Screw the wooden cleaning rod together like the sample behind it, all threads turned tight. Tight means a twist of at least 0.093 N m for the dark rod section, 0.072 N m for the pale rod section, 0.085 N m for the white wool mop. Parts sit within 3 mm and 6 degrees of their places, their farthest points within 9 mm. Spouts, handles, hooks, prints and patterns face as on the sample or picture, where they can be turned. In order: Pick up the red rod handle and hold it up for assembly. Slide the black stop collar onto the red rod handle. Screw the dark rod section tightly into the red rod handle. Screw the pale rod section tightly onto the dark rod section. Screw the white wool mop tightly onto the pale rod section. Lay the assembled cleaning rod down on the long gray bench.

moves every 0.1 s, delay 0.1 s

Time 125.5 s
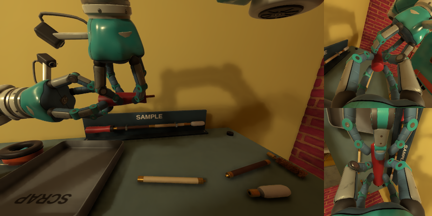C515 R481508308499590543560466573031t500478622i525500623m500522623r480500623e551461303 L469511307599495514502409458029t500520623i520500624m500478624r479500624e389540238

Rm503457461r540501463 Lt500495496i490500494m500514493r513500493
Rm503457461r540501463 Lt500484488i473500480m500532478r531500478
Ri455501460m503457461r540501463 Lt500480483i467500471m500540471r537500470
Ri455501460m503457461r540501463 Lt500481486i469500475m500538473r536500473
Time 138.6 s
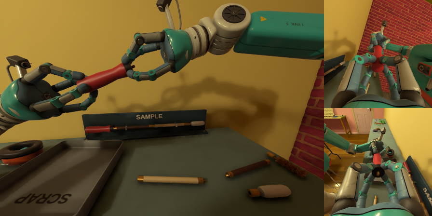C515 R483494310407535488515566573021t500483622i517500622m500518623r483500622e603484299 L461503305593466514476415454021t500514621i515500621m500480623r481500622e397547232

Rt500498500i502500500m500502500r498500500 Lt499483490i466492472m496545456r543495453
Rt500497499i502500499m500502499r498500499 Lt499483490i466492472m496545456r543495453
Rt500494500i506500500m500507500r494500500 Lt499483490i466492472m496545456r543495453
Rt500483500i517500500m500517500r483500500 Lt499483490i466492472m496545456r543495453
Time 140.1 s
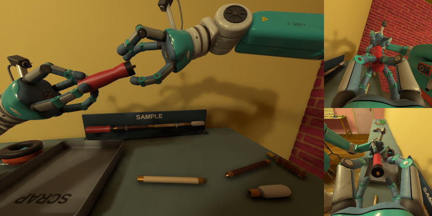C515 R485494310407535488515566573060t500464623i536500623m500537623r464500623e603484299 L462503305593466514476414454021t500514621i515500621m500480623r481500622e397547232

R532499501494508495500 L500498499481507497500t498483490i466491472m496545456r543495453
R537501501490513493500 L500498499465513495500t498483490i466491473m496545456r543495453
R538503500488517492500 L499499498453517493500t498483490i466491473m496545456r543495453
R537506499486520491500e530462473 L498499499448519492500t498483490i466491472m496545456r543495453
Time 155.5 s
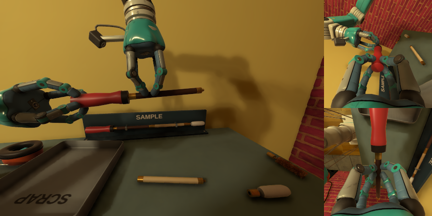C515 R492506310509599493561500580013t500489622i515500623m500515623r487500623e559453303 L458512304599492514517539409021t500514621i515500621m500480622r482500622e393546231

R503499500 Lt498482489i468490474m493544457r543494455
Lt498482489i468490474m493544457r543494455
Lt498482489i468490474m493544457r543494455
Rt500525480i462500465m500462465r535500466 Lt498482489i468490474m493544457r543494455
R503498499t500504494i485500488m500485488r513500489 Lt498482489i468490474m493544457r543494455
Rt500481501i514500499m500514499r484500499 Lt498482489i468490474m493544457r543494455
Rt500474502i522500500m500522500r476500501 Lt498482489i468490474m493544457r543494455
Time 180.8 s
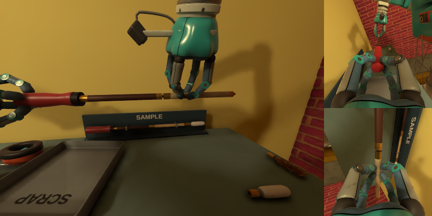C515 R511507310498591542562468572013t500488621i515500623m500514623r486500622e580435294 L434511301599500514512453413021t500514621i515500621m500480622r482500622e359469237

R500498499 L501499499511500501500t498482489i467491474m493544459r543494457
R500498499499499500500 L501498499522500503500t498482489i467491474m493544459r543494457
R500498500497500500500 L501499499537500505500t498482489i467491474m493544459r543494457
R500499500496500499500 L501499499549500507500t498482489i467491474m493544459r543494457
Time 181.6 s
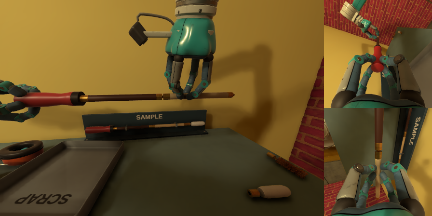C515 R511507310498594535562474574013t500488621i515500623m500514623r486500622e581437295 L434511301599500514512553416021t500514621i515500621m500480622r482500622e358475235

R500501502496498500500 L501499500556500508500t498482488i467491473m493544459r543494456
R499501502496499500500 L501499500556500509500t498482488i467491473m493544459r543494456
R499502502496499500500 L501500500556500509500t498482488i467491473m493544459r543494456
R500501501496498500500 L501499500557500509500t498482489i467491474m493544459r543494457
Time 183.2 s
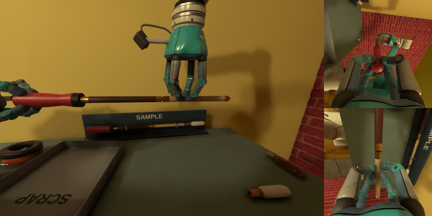C515 R510509312498599511559492580013t500488621i515500623m500514623r486500622e582442297 L434511302599500514490429570021t500514621i515500621m500480622r482500622e357497228

R500499500496500499500 L501498498556500508500t498482488i467491473m493544459r543494456
R500499500496500499500 L501498498557500508500t498482488i467491473m493544459r543494456e505520496
R500498500496500499500 L501498498556500507500t498482489i467491474m493544460r543494457
R500498500496500499500 L500498498556500508500t498482489i467491474m493544460r543494457
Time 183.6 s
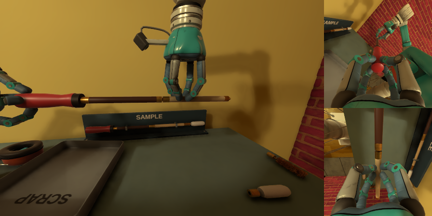C515 R510509312499600505559497581013t500488621i515500623m500514623r486500622e581443298 L434511302599500514501400494021t500514621i515500621m500480622r482500622e359505225

R500499500497500500500 L500499498556500508500t498482488i467491473m493544459r543494456
R500499500496500499500 L501499498556500508500t498482488i467491473m493544459r543494456e510524498
R500498499496500499500 L501499498556500507500t498482488i467491473m493544459r543494456
R500498499496500499500 L500500498556501507500t498482488i467491473m493544459r543494456
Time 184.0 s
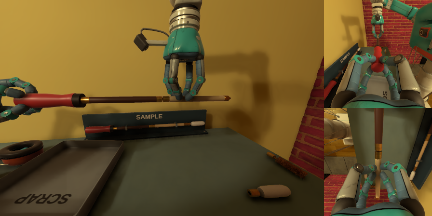C515 R510509313500600499559501581013t500488621i515500623m500514623r486500622e581445299 L435510301599500514511438422021t500514621i515500621m500480622r482500622e362515224

R500499500496500500500 L500500498556501508500t498482489i467491474m493544460r543494457
R500499500496500500500 L501499498554500508500t498482488i467491473m493544459r543494456e527537504
R500499500497500499500 L500500499543500506500t498482488i467491473m493544459r543494456e533540505
L500500499531501504500t498482488i467491473m493544459r543494456e537536509
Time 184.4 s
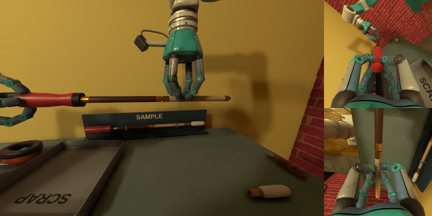C515 R510509313501600493559505580013t500488621i515500623m500514623r486500622e580446300 L435511301599500514514514402021t500514621i515500621m500480622r482500622e370528224

R501498500499500500500 L500499499523501503500t498482488i467491473m493544459r543494456e545536515
R503499500 L500500499513500502500t498482489i467491474m493544460r543494457e535526512
R505499500 Lt498482488i467491473m493544459r543494456
Lt498482488i467491473m493544459r543494456
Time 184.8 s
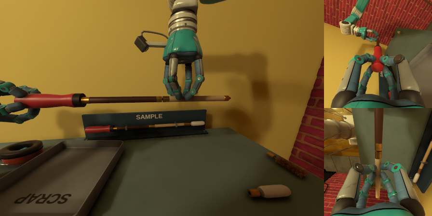C515 R510509313501600491559507580013t500488621i515500623m500514623r486500622e580446300 L435511301599500514513541410021t500514621i515500621m500480622r482500622e386543228

L498498499500501500500t498482488i467491473m493544459r543494456
L498498499t498482488i467491473m493544459r543494456
Lt498482488i467491473m493544459r543494456
Rt500528477m500461460 Lt498482488i467491473m493544459r543494456
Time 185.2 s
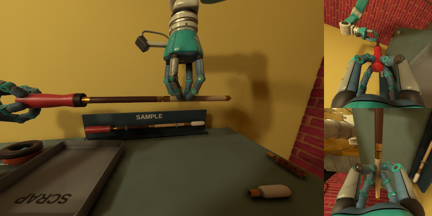C515 R511509313501600491560506580013t500488621i515500623m500514623r486500622e580446300 L435511301599500514513542410021t500514621i515500621m500480622r482500622e387543229

Rt500518486i470500475m500470474r530500475 Lt498482488i467491473m493544459r543494456
R503497500t500495498i497500494m500497494r503500494 Lt498482488i467491473m493544459r543494456
Rt500478502i519500500m500519500r481500500 Lt498482488i467491473m493544459r543494456
Rt500474503i523500501m500524501r476500501 Lt498482488i467491473m493544459r543494456
R502495499t500477503i524500503m500525503r476500503 Lt498482489i467491474m493544460r543494457
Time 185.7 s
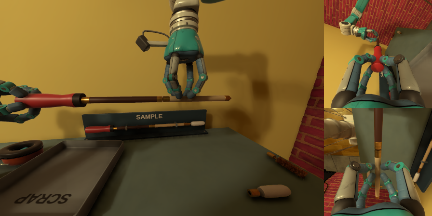C515 R511508313501600491560506580031t500476622i521500621m500521621r479500621e580446300 L435511301599500514513541410021t500514620i515500621m500480622r482500622e387543229

R503490500500499500500t500491500i512500501m500512501r488500501 L500498499499500499500t498482489i467491473m493545458r543494457
R507480502499493503500t500499500i504500500m500503500r497500500 L501498499493500498500t498483490i467491473m493545458r543494458
R512472503499485507500r501500500e519493493 L501498499484500497500t498482489i467491472m493545457r543494457
R516471503500474512500i499500500m500499500 L501497499468500494500t498482490i467491473m493545458r543494458
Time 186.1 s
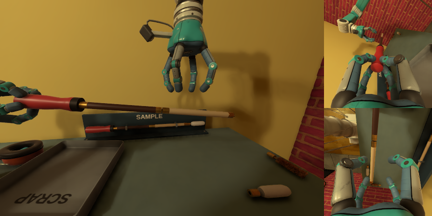C515 R513503314499600491553509584062t500462623i538500623m500538623r462500623e583445299 L435511301599500514513534407021t500514620i515500621m500479623r482500622e386542229

R518474503501465516500 L501497499453499492500t498482489i467491473m493545458r543494458
R519481504503461518500 L500498499446499491500t498482489i467491473m493545458r543494458
R519485504505460520500 L500498499444500490500t498482489i467491473m493545457r543494458
R519488503507460520500 L500499499443500490500t498482489i467491473m493545458r543494458
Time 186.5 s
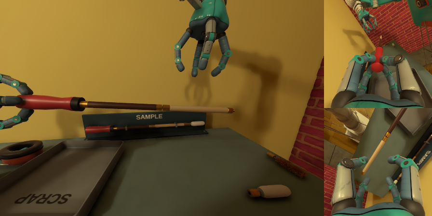C515 R521493316480597489503512599061t500463623i537500623m500537623r463500623e596447296 L435511301599500514513466407021t500514621i515500622m500480623r482500622e381539227

R519491502510460520500e533516488 L500498499442500490500t498482489i467491473m493545458r543494458
R519494502512461521500 L500498499443500490500t498482489i467491473m493545459r543494458
R518495502514462521500 L500498499443500490500t498482489i467491473m493544459r543494458
R518497502517463521500 L501498499442500491500t498481488i467491473m493544459r543494458
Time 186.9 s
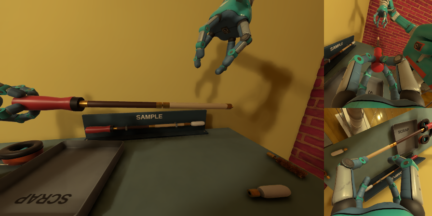C515 R528490317458590486447489584061t500463623i537500623m500537623r463500623e611455291 L435511301599499514504406465021t500515621i515500622m500480622r482500622e373532225

R518499502519465521500 L501498499443500491500t498481488i467491473m493544459r543494458
R518500501521466522500 L500498499443500490500t498481488i467491473m493544460r543494458
R518501501523467522500 L500497499443500490500t498481488i467491473m493544460r543494458
R517502501525469522500 L500498500443500491500t498481488i467491473m493544460r543494457
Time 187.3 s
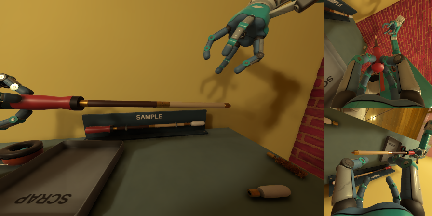C515 R536490318439578485424448540061t500463623i537500623m500537623r463500623e622465284 L435511301599499514492413548021t500515621i515500621m500480622r481500622e366523223

R516504502527470522500e518518483 L500498500443500491500t498481488i467491474m493544460r543494457
R516505501528472522500e516518483 L500498499443500490500t498481488i468491474m493544460r543494456
R516505501530474522500 L501498499443500490500t498481488i468491474m493544460r543494456
R516507501532476522500 L501498499443501491500t498481488i468491474m493544460r543494456
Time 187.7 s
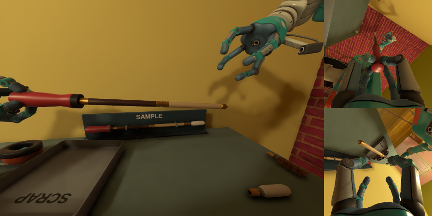C515 R543491319423562484441421482061t500463623i537500623m500537623r463500623e631472277 L435510301599499515485480597021t500514621i515500621m500480622r481500622e361511224

R516507501533478522500 L500497499443501491500t498481488i468491474m493544460r543494456
R515510500535480522500 L500498499443500491500t498482488i468491474m493544460r543494456
R514511500536482523500 L500498499443500490500t498482488i468491474m493544459r543494456e496475505
R514512500536484522500 L500498499443501490500t498482488i468491474m493544459r543494456
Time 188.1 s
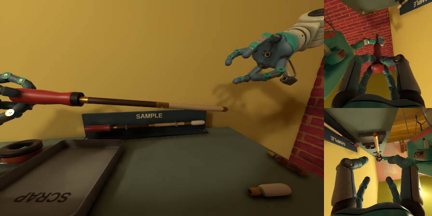C515 R549494320411543484479431431061t500463623i537500623m500537623r463500623e636484270 L435510301599499515488561578021t500514620i515500621m500480623r481500622e357501225

R512514500538486522500e495554489 L500498500443501491500t498482489i468491474m493545458r543494456
R509518500539488522500e483575490 L500499500443501491500t498483489i468491474m493545458r543494456
R506520499539491522500e469582491 L500498499443501491500t498483489i468491474m493545458r543494456
R499521498537494521500e461574491 L500498499443501490500t498483489i468491474m493545456r543494456
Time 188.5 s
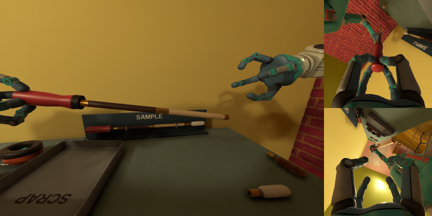C515 R554502320404521484511478403061t500463623i537500623m500537623r463500623e633508265 L434511301599499515500600505021t500514620i515500621m500479623r481500622e356493228

R492520497535496519500e452566492 L500498499443501490500t498483490i468491475m493545456r543494457
R487516497528498516500e454550495 L500498499442501491500t498483490i468491475m493545456r543494457
R485510497521499512500e462534496 L500498500442501491500t498483490i468491475m493545457r543494457
R489505497513500507500e474520498 L501498499443501491500t498483490i468491474m493545456r543494457
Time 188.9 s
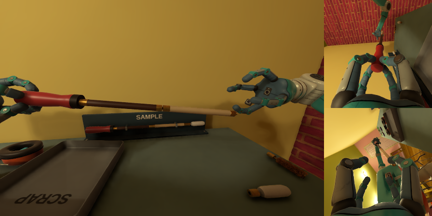C515 R550510319401503485515527405060t500463623i537500623m500537623r463500623e615536262 L435511301599499514511568427021t500514620i515500621m500479623r482500622e356486230

R494501498506500503500e484511500 L500498499443501490500t498483490i467491474m493545457r543494458
R498499499 L500498499443501490500t498482489i467491473m493545456r543494457
R499499499 L500499500445501491500t498482490i467491474m493545456r543494458
L500498499458501493500t498482489i467491473m493545456r543494458
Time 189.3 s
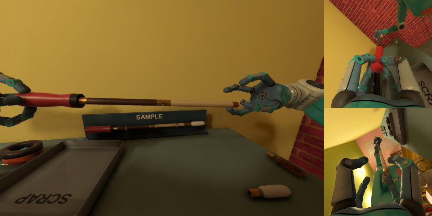C515 R548511319401500486513536408060t500463623i537500623m500537623r463500623e607542261 L434511301599498514513489401021t500514620i515500621m500480623r482500622e357481232

Re500500500 L501498499472500495500t498482489i467491473m493545457r543494458e502488505
Re500500500 L501498499479500496500t498482489i467491473m493545458r543494458e505477512
L501498499481501496500t498482488i467491473m493544458r543494458e510468519
L501498500482501496500t498482488i467491473m493545458r543494458e512467520
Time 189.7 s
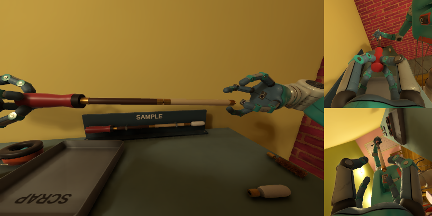C515 R548511319401500485513536408060t500463623i537500623m500537623r463500623e607542261 L435511301599498514511448415021t500515621i516500622m500480623r482500622e358474235

R500498499501500500500 L500499500485500497500t498482488i467491473m493544458r543494458e512473518
L500499499490500498500t498482489i467491473m493544458r543494458e510482514
Lt498482488i467491472m493544458r543494458
L500499499499500499500t498482488i467491472m493544458r543494458
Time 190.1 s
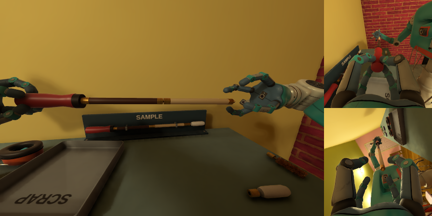C515 R548511319401500485513537408060t500463623i537500623m500537623r463500623e607542261 L435511301599498514509433427021t500515621i515500622m500480622r482500622e363463243

Lt498482488i467491472m493544458r543494458
Lt498482488i467491472m493544458r543494458
R499499498t500507500i494500500m500494500r506500500 Lt498482488i467491472m493544458r543494458
R497500495t500512500i488500500m500488500r512500500 Lt498482488i467491472m493544458r543494458
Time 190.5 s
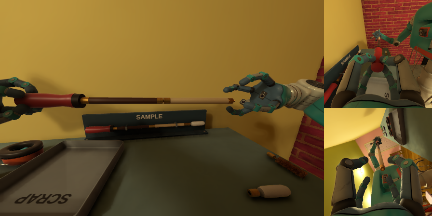C515 R548511319401500486513537408060t500463623i537500623m500537623r464500623e607542261 L435511301599498514509432427021t500515621i515500622m500480622r482500622e363462243

R493501492t500512500m500488500 Lt498482488i467491472m493544458r543494458
R486502489t500503499i495500499m500495499r505500499 Lt498482488i467491472m493544458r543494458
R481502488t500514494i480500492m500480492r520500492 Lt498482488i467491472m493544458r543494458
R479501489t500501500i497500500m500498500r502500500 L500498499t498482488i467491472m493544458r543494458
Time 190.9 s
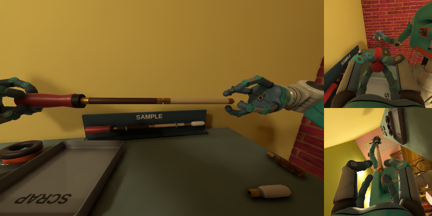C515 R543512315401500486513537408038t500474623i526500622m500526622r474500622e606544259 L435511301599498514509432427021t500515621i515500622m500480622r482500622e363462243

R481499493t500513495i482500492m500482492r518500492 Lt498482488i467491472m493544458r543494458
R487499496t500495503i506500504m500506504r494500504 Lt498482488i467491472m493544458r543494458
R493499498t500496502i506500503m500506503r494500503 Lt498482488i467491472m493544458r543494458
Lt498482488i467491472m493544458r543494458
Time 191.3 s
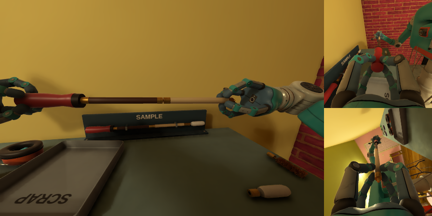C515 R536512313401500486513537408022t500481621i516500620m500516620r484500620e603546258 L435511301599498514509432427021t500515621i515500622m500480622r482500622e363462243

Lt498481488i467491472m493544458r543493458
Lt498481488i467491472m493544458r543493458
Lt498482488i467491472m493544458r543493458
Rt500504500i496500500m500496500r504500500 Lt498482488i467491472m493544458r543493458
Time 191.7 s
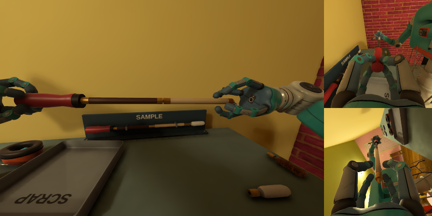C515 R536512313401500486513537408033t500477623i523500623m500523623r477500623e602546258 L435511301599498514509432427021t500514621i515500622m500480622r482500622e363462243

Lt498481488i467491472m493544459r543493459
Rt500504500i495500500m500495500r505500500 Lt498481488i467491472m493544459r543493459
Rt500504500i495500500m500495500r505500500 Lt498481488i467491472m493544459r543493459
Rt500504500i495500500m500495500r505500500 Lt498481488i467491472m493544459r543493459
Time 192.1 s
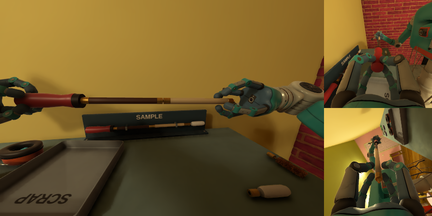C515 R536512313401500486513537408025t500481623i519500623m500519623r481500623e602546258 L435511301599498514509433427021t500514621i515500622m500480622r482500622e363462243

Rt500504500i495500500m500495500r505500500 Lt498481488i467491472m493544459r543493459
Rt500504500i495500500m500495500r505500500 Lt498481488i467491472m493544459r543493459
Rt500504500i495500500m500495500r505500500 Lt498481488i467491472m493544459r543493459
Rt500504500i495500500m500495500r505500500 Lt498481488i467491472m493544459r543493459
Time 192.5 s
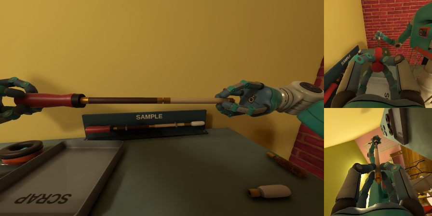C515 R536512313401500486513537408015t500486623i514500623m500514623r486500623e602546258 L435511301599498514509433427021t500514621i515500622m500480622r482500622e363462243

Rt500504500i499500500m500495500r503500500 Lt498481488i466491472m493544459r543493459
Rt500504498i493500496m500493496r507500496 Lt498481488i466491472m493544459r543493459
Rt500517488i474500481m500474481r526500481 Lt498481488i466491472m493544459r543493459
Rt500528477i461500463m500462462r538500463 Lt498481488i466491472m493544459r543493459
Rt500531472i458500455m500460455r541500455 Lt498481488i466491472m493544459r543493459
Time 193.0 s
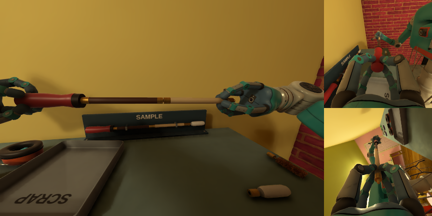C515 R536512313401500485513537408008t500488622i511500622m500510622r490500622e602546258 L435511301599498514509433427021t500514621i515500622m500480622r482500622e363462243

R501498499495500499500t500531473i459500456m500461457r539500458 L500498499505500500500t498481488i466491472m493544459r543493459
R501498500484500497500m500462458r538500459 L500499498519500502500t498481488i466491472m493544459r543493459
R500498500471500496500t500530474m500462459r538500460 L499499498534499504500t498481488i466491472m493544459r543493459
R500497501460500494500e515490502 L499499498547499506500t498481488i466491472m493544459r543493459
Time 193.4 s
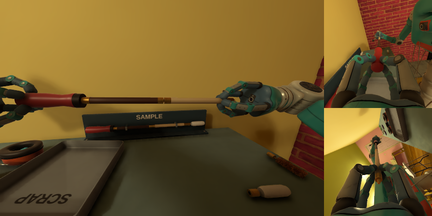C515 R536512313401500486514521403007t500489622i511500622m500509622r491500621e603546258 L435511301599498514511447416021t500514621i515500622m500480622r482500622e363463243

R500496502453500492500 L500499498556498508500t498481488i466491472m493544459r543493459
R501495503450501491500 L500500498559498508500t498481488i466491472m493544459r543493459e496507494
R500495503449501491500 L499500498559499508500t498481488i466491472m493544459r543493459
R500495503449501492500 L499500499559499509500t498481488i466491472m493544459r543493459
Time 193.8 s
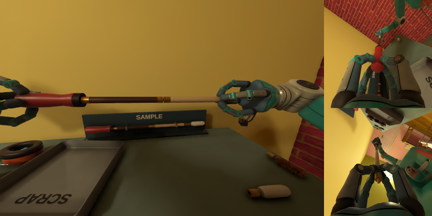C515 R536511314401501486512453413007t500489622i511500622m500509622r491500621e610541259 L435511301599498514514526405021t500514621i515500622m500480622r482500622e361467240

R500496504450501492500e518482505 L499500500559498509500t498481488i467491472m493544459r543493459
R500496503450501492500e519480506 L499500500559498508500t498481488i467491472m493544459r543493459
R501496502449501491500 L500500500560499508500t498481488i467491472m493544459r543493459
R501497502449501492500 L499500500559499509500t498481488i467491472m493544459r543493459
